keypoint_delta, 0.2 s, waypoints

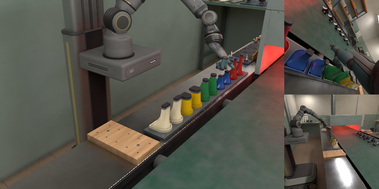R 302 440 1112, -18 98 -9, 48 1 -88, 0, tips 53 81 67, 19 42 62, 5 42 65. Base. Camera 1277, 0 44 90, 100 0 0

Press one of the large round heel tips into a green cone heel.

R475478470499500501499500501t500500500i500500500m499500499 B500500500
